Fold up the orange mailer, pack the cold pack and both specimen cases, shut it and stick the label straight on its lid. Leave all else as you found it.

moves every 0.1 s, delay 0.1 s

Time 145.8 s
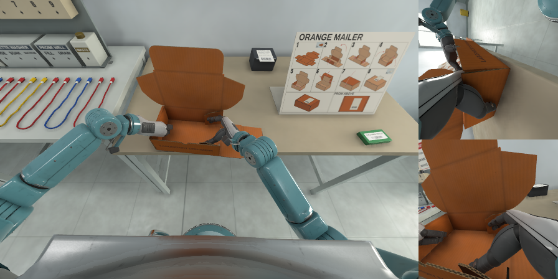C557 R499614332423561519518493598095t517495624i521605625m504605625e571611241 L455620341497574567401489507003t514462623i519444623m504444625e390586257 E501557

hold
hold
Rt499500500
Rm500501500
Rt499499499
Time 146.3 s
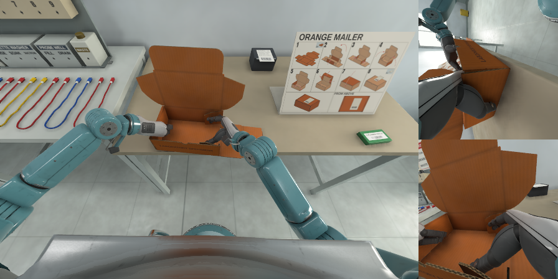C557 R499614332423561519518493598095t516495624i521605625m504605625e571611241 L455620341497574567401489507003t514462623i519444623m504444625e390586257 E501557

hold
hold
hold
Rt500498500m500501501
hold
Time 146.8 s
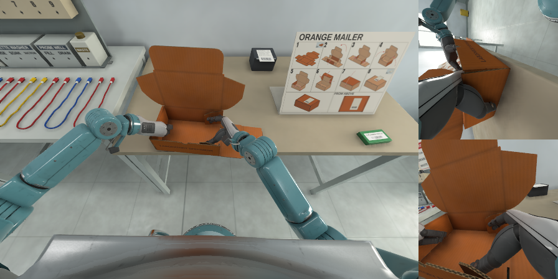C557 R499614332423561519518493598095t515495623i521605625m504605625e571611241 L455620341497574567401489507003t514462623i519444623m504444625e390586257 E501557

hold
Rm500501500
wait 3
Rm500500499
hold
Rt501499499
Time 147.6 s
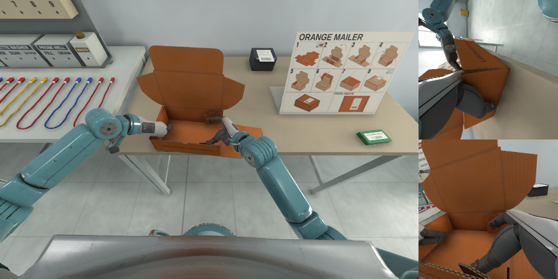C557 R499614332423561519518493598096t515494623i521605625m504605625e571611241 L455620341497574567401489507003t514462623i519444623m504444625e390586257 E501557

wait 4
Rt500499500
hold
Rm499502500
hold
hold
Rm500501500
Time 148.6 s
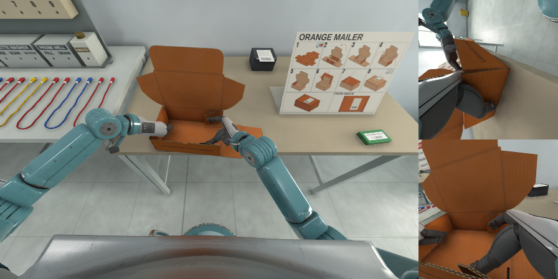C557 R499614332423561519518493598096t516494623i521605625m504606625e571611241 L455620341497574567401489507003t514462623i519444623m504444625e390586257 E501557

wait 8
Rm501500499
hold
hold
hold
hold
hold
hold
Rm500502501
hold
hold
hold
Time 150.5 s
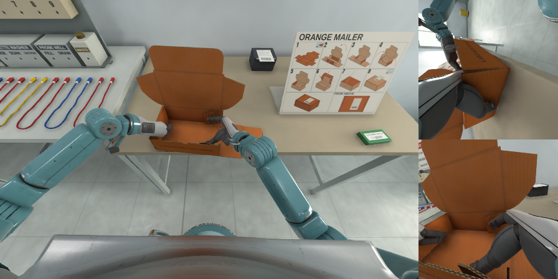C557 R499614332423561519518493598096t516494623i521605625m504606625e571611241 L455620341497574567401489507003t514462623i519444623m504444625e390586257 E501557

hold
hold
Rm500500499
hold
hold
Rt499499500
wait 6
Rm500501500
hold
Rt500499500
hold
hold
Rt501500499
hold
hold
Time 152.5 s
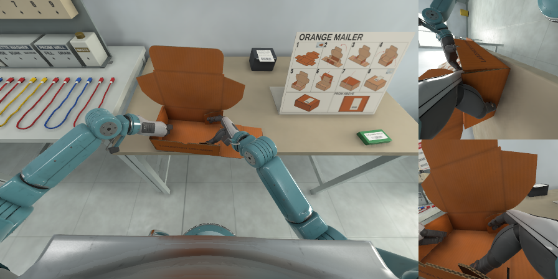C557 R499614332423561519518493598096t516494623i521605625m504605625e571611241 L455620341497574567401489507003t514462623i519444623m504444625e390586257 E501557

hold
hold
R516501500t499509503i500496501m500496500
R532501499t499508502i500491501m500490500
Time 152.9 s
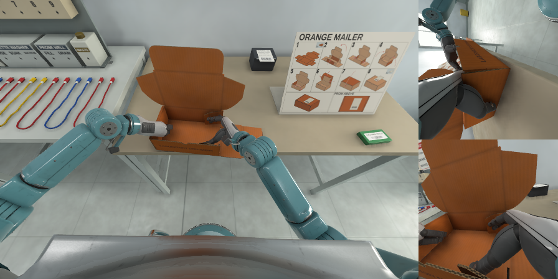C557 R500614332423561518518493598095t516495623i521604625m504605625e573610241 L455620341497574567401490507003t514462623i519444623m504444625e390586257 E501557

R536500498t499506501i500488500m500488500
R532500497t500516501i500492502m500496501
R532500497t501532497i500482501m500491500
R535501497500501501500t500496500i500499499m500497500
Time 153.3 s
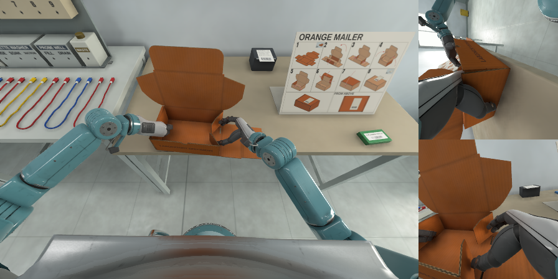C557 R515614330423561519518493598069t515510625i521592627m504595626e586607237 L455620341497574567401490507003t514462623i519444623m504444625e390586257 E501557

R540498493501501502500
R535497491501501502500
R518497495
hold
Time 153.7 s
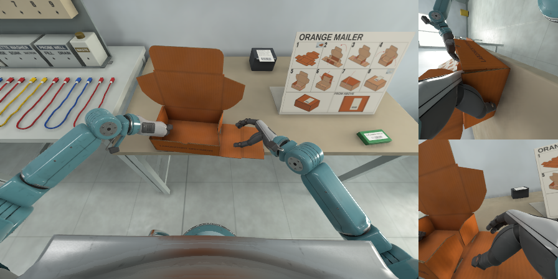C557 R530613327422559520520492598073t515503625i521591625m504591625e598603231 L454620341497574567401489507003t514462623i519444623m504444625e390586257 E501557

hold
L500501501500500500500
hold
R500500500
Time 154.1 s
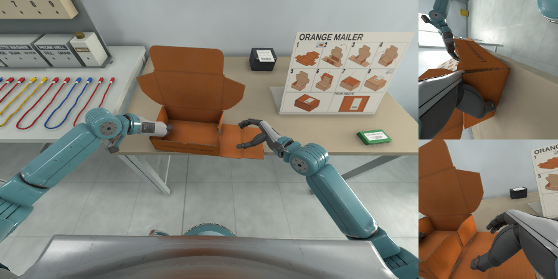C557 R530613327422559520520493598075t515502625i521592625m504591625e598603231 L455620340496576565401489507003t513462623i519444623m504444625e390586257 E501557

hold
hold
R484502505498499499500 L500509499503500499500
R473502507497499498500 L500515498505500499500
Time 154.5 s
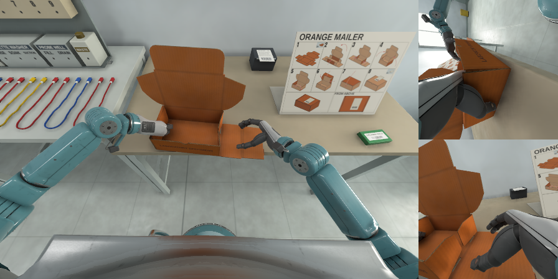C557 R530613327422559520520493598075t515502625i521592625m504591625e596604232 L455620341497575567401490507003t514462623i519444623m504444625e390586256 E501557

R496499501498500500500 L499515498
R529497490500501503500 L499516498
R541500476502502504500 L499515498503501500500
R536504465502502504500
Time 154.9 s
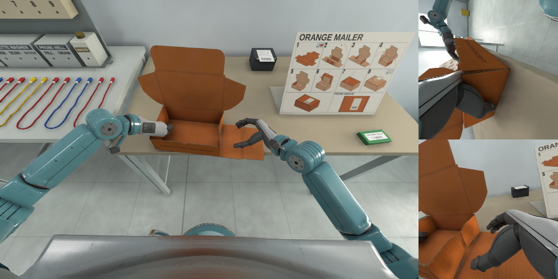C557 R532612325421558520520494598075t515502625i521592625m504591625e602600227 L455620341497574567401490507003t513462623i519444623m504444625e390586257 E501557

R532507460502501504500
R533508459501501505500
R533508459501501505500
R531509463501501504500
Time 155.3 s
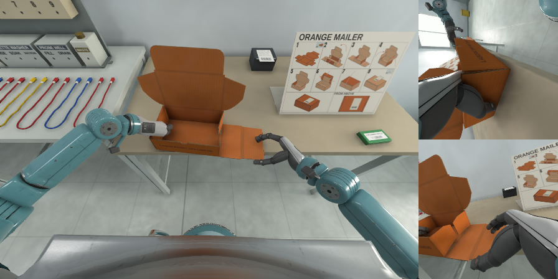C557 R547615308418552523523493597075t515502625i521592625m504591625e616584208 L455620341498574567401490507003t513462623i519444623m504444625e390586257 E501557

R524519477501501503500
R515529492
R502532500
R490530502
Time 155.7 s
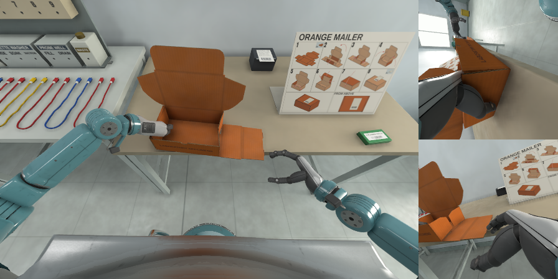C557 R556624299416549524524493597075t515502625i521592625m504591625e623575209 L455620341498574567401490507003t513462623i519444623m504444625e390586257 E501557

R477522503
R469511505
R472494504
R481480504500500499500
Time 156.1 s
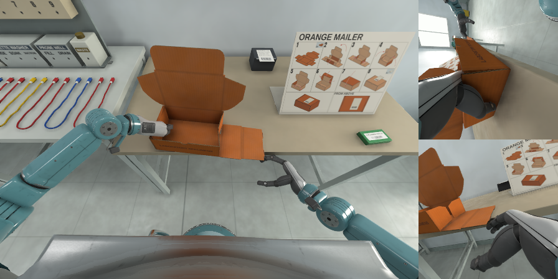C557 R546631301416549524524493597075t515502625i521592625m504591625e613587206 L455620341498574567401490507003t513462623i519444623m504444625e390586257 E501557

R488472505504497498500
R492469508508494497500
R495474513510492497500
R498481516510491497500
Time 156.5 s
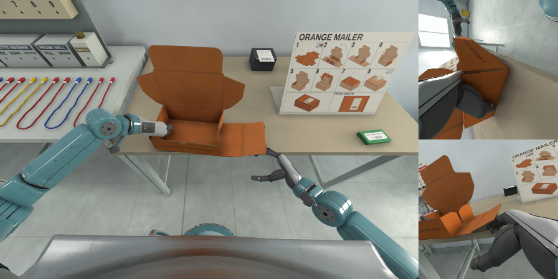C557 R541619303417550524518485597075t515502625i521592625m504591625e614587209 L455620341498574567401491508003t513462623i519444623m504444625e390586257 E501557

R500485517510491496500i501500501
R501485518511491496500
R499482518512490496500i501501500
R498479517513490495500
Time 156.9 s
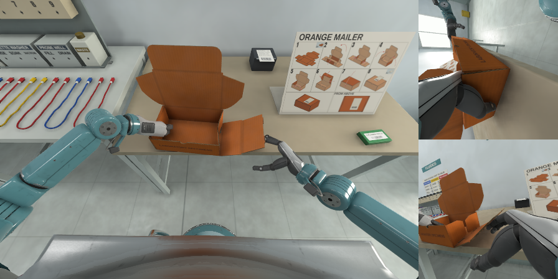C557 R541612310416551520504468595075t515501625i521591626m504591625e625578225 L455620341499574567401491508003t513462623i519444623m504444625e390586257 E501557

R496479517514491495500
R494481517515491496500
R492484517515490496500
R489488517515490496500
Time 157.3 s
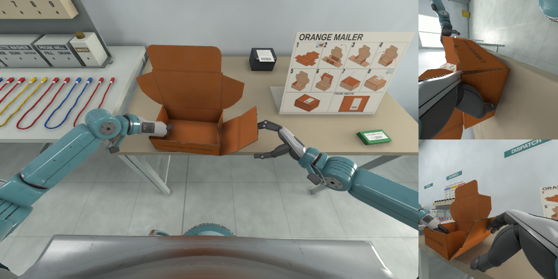C557 R539604317417553520488449585075t515501625i521591626m504591625e628569239 L455620341499574567401491508003t513462623i519444623m504444625e390586257 E501557

R486489517514490497500
R485490516514490497500i501502500
R484492515515491496500
R483495514515491496500i500503499
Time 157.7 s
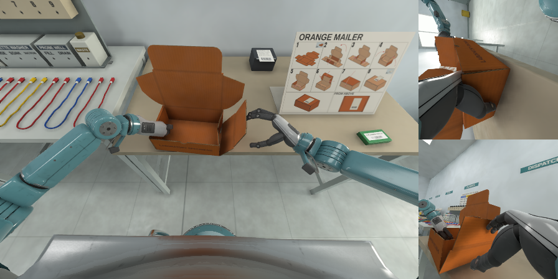C557 R534599323417553519473433569075t515501625i522591626m504591625e626568251 L455620341498574567401491508003t513462623i519444623m504444625e390586257 E501557

R482497514514490497500i500502499
R481498514514490496500
R479499514514491495500
R478501513514492495500
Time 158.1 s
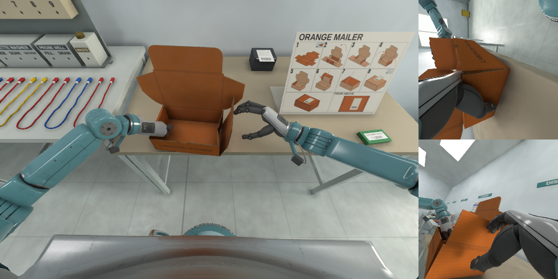C557 R526597329417553519461422548076t515501625i522592625m504591625e620570262 L455620341498574567401491507003t513462623i519444623m504444625e390586257 E501557

R475505511514492494500i499501500
R473508509513492491500
R472510503512494488500
R474511498510495487500i500499501
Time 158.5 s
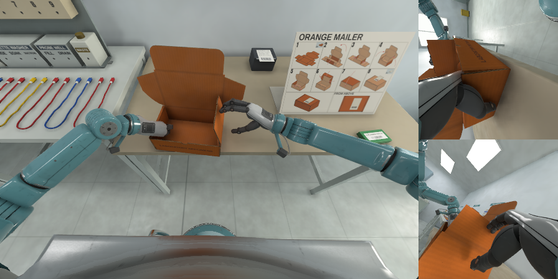C557 R515600333421558521447419526076t515501625i520594625m504591625e613571272 L455620341498574567401490507003t513462623i519444623m504444625e390586257 E501557

R482508496507497488500i501498501
R491504499505498489500
R496502500504499490500
R497502500504499490500
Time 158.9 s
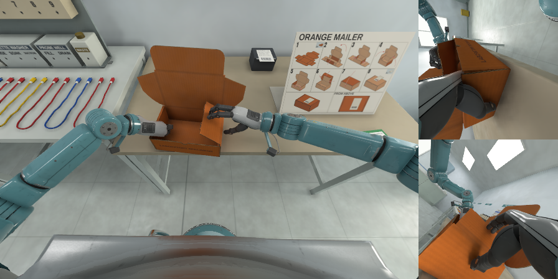C557 R510602332431568524434427515076t515501625i521593626m504592625e612566276 L455620341497574567401490507003t513462623i519444623m504444625e390586257 E501557

R496503500504499486500
R496504500504500484500
R498503501503500489500i500498500
R499502501
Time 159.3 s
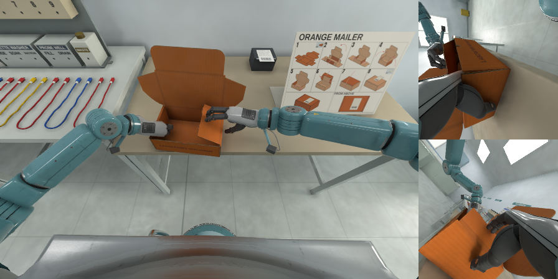C557 R509604331444578529421440511076t515501625i521593626m504592625e612557281 L455620341497574567401490507003t513462623i519444623m504444625e390586257 E501557

hold
Ri500497500
R499501501500500499500t500501500i500496500m500497500
R496502501502501496500t500506500i500491500m500492500
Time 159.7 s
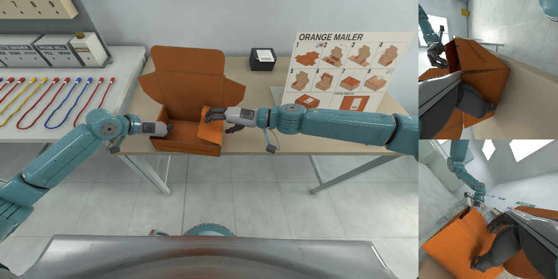C557 R509604331446579529420441510075t515501625i521593625m504591625e612556281 L455620341497574567401490507003t513462623i519444623m504444625e390586257 E501557

R493504500504502493500t500510500i500487500m500488500
R492505500504501490500t500510500i500487500m500488500
R494506501504501489500t500509500i501488500m500495500
R495506502504501488500t500497500i501495500m500495500
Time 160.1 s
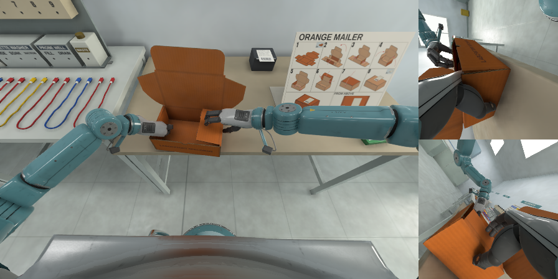C557 R507605331457583535413451509056t515509625i521581625m504578626e609549286 L455620341497574567401490507003t513462623i519444623m504444625e390586257 E501557

R496507502503501488500i500495500
R497508502503501488500t500506500
R499507502503502487500
R500506503503502487500i500497499m500499499
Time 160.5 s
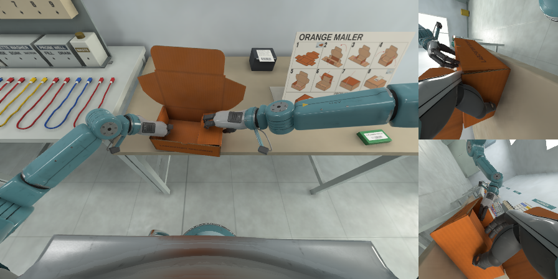C557 R507608332473587540406467508051t515511625i521578625m504575625e602538292 L455620341497574567401490507003t513462623i519444623m504444625e390586257 E501557

R499506503503502488500t500506499i500494499m500497499
R500507503503503489500t500506499
R501507503502503490500i500495500
R501506503503502491500t500505500i500494500m500497500
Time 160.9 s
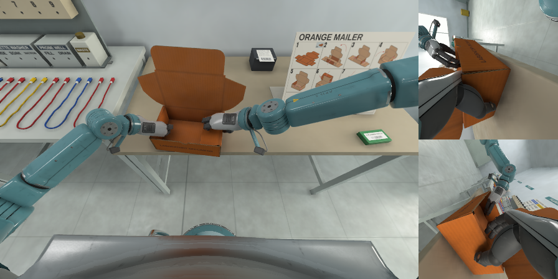C557 R508610332488589545402482511044t515515624i521575625m504572625e594528296 L455620341497574567401490507003t513462623i519444623m504444625e390586257 E501557

R501505502503501493500t500505500i500494500m500497500
Ri500494500m500497500
Rt500504499i500493499m500497500
Rt500504499m500497500
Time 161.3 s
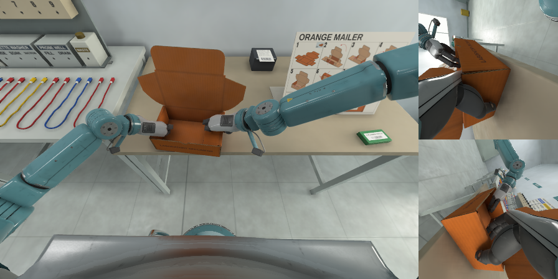C557 R509611333494588548401487511037t515518624i521573625m504569625e590526298 L455620341497574567401490507003t513462623i519444623m504444625e390586257 E501557

Rt500504500i500493499
Rt500504500m500498500
Rt500505500
Rt500503499
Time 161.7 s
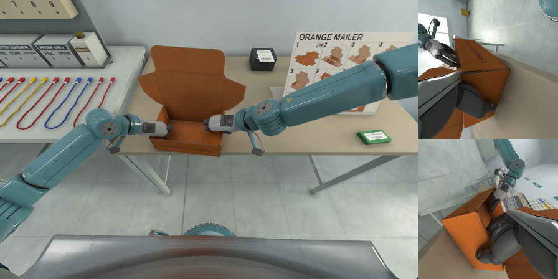C557 R509611333494588548401487511035t515519624i521571625m504566625e590526298 L455620341497574567401490507003t513462623i519444623m504444625e390586257 E501557

Rt500502500i499496500
Rt500503500
R500504503501500498500t501509499i500493499m500498500
R500508505501501495500
R500509506502502494500t501511498i500491498m500496499
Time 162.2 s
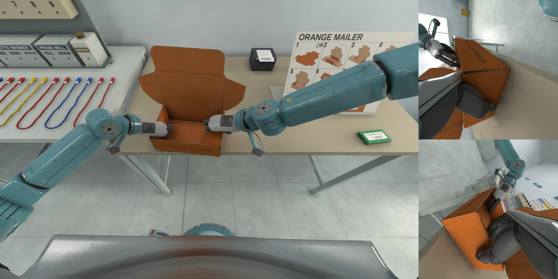C557 R509612333496587548401489511032t515521624i521569625m504565625e588525298 L455620341497574567401490507003t513462623i519444623m504444625e390586257 E501557

R500507505502502495500t501511498i499491498
R501506504501502495500t501512498m500497499
R501506504501502494500t501512498i500493499m500497500
R501505504502502496500t501512498i500493499m500497500
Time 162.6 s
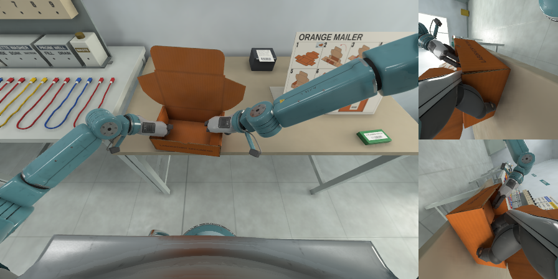C557 R510614334504586550401497514022t516525623i521563624m504561624e583523300 L455620341497574567401490507003t513462623i519444623m504444625e390586257 E501557

R502505504502501498500t501513497i500493498m500497499e504507500
R503506504502500499500t501513497i500492498m500496499e507511500
R504507505502499499500t501514497i500491497m500495499e509512499
R504508505502499499500i499489497e509513499
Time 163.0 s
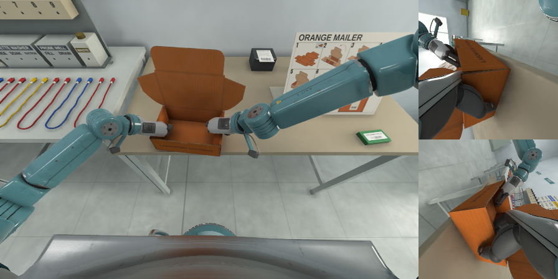C557 R511614335507584553401499515017t516529623i521562624m504560624e585525300 L455620341497574567401490507003t513463623i519444623m504444625e390586257 E501557

R506509506502500499500t501514496m500494498e507513499
R507511506502501499500t501515496i499488496e507513499
R508512507502501498500t502517495e507514499
R509512507e507513499
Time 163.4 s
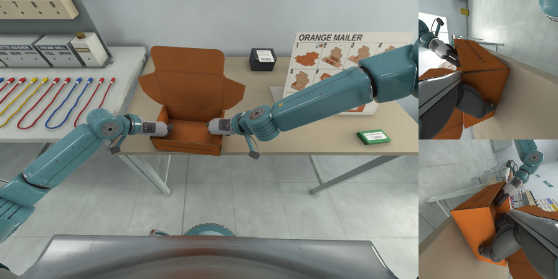C557 R511615335506583556401499513016t515530623i520562625m504560624e588529299 L455621342497574567401490506003t513462623i519444623m504444625e391587257 E501557

R510512507t502518494i500486495e508512498
Re504509499
Rt502519494i500483495m501491497
hold
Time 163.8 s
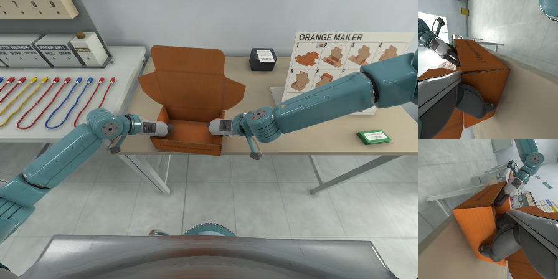C557 R512615335506582557401498512016t516532623i521564625m504562625e590531299 L455620341497574567401490506003t513462623i519444623m504444625e391587257 E501557

Rt502520493i499482494
Rt502521492i499481493m500490496
hold
R509512507500502498500t502523491i499480493m500489496
hold
Rt503524490i499478492m501488495
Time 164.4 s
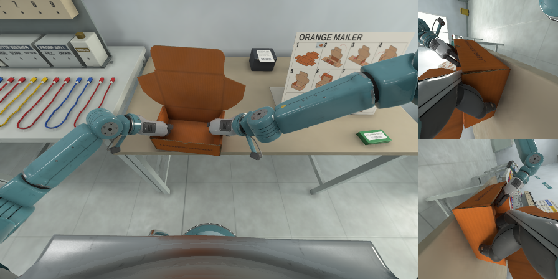C557 R512615335505582558401498512016t515532623i520564625m504562625e590531299 L455620341497574567401490506003t513462623i519444623m504444625e390587257 E501557

R508511508499502498500t503525490
Rt503526489i500477491
hold
Rt504528488i501476491m501487495
R506509508
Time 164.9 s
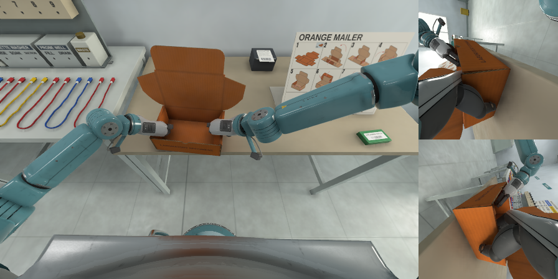C557 R512615335505582557401498512016t515532623i519564625m504562625e590531299 L455620341497574567401490506003t513462623i519444623m504444625e390587257 E501557

R504506507499501498500t504529486i501475490m501486494
R505505505
R506504503t502532485i496474489
R508505500 L499515499
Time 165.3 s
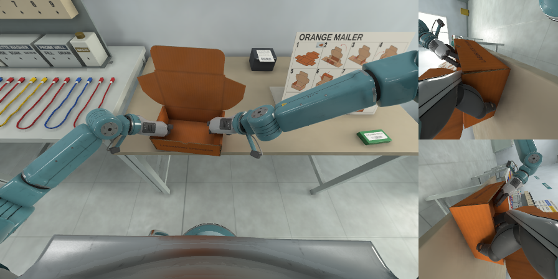C557 R512614335506582557401498512015t520532623i526563625m505560624e590530298 L455620341497574567401490506003t513462623i519444623m504444625e390587257 E501557

R509504502t500532484m500486494
R508503503t501531485i504473488
R508503504
R508503504
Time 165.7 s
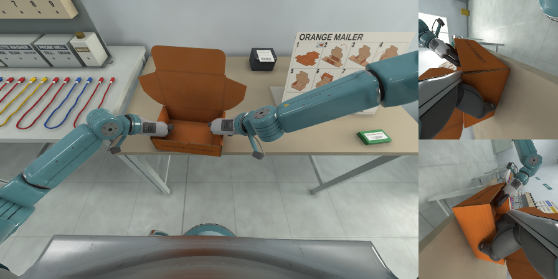C557 R513614335505582557401499511014t519534622i519563625m504562625e591530298 L456620341497574567401490507003t513462623i519444623m504444625e390587257 E501557

Rt499529486m501484493
hold
hold
hold
R505503503500500501500
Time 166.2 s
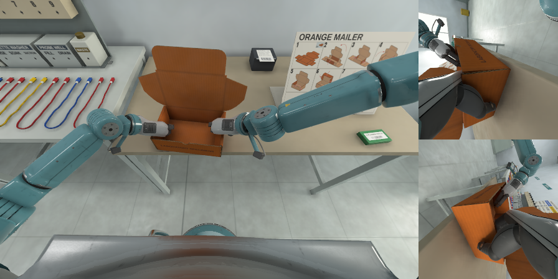C557 R513614335505582557401499511014t520534622i520563625m504562625e592530298 L456620341497574567401490507003t513462623i519444623m504444625e391587257 E501557

R504502502500499504500t497529486
R504501502500498505500
R504501503501497505500
R505501503501497504500
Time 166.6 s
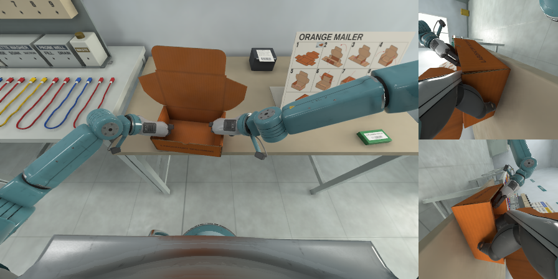C557 R513613334498582558401492508013t520534622i520563625m505561625e597534295 L456620341497574567401490507003t513462623i519444623m504444625e390587257 E501557

R505500502501498504500t496529486i500473488m500484492
R505501502500499502500
hold
R503501503500500500500t495525487i499476489
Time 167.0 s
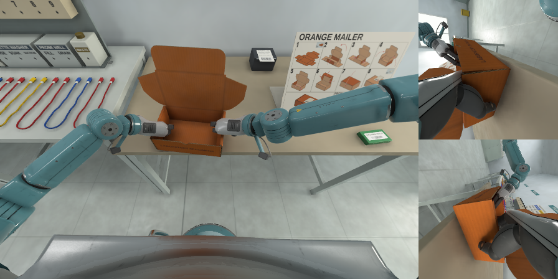C557 R514613334492581558401487505008t519537622i520561624m504560624e600537293 L456620341498574567401490507003t513462623i519444623m504444625e390587257 E501557

hold
Rt497523489i498481492m501485494
Rt497524489i496484494
R502501502t498526488i494486495
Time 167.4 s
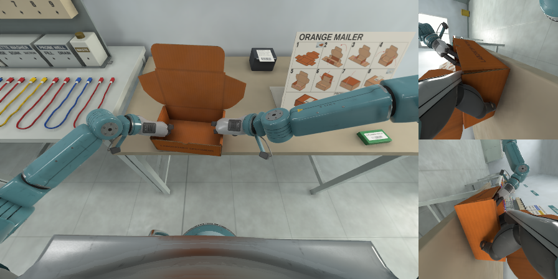C557 R514613334492581558401487504003t517539621i528556624m503557624e600537293 L456620341498574567401491507003t513462623i519444623m504444625e390587257 E501557

Rt499527487i493487495
Ri495482492
R501502503500501498500t500523489m502487494
R499506503500503492500t499516493i498485493m502489495
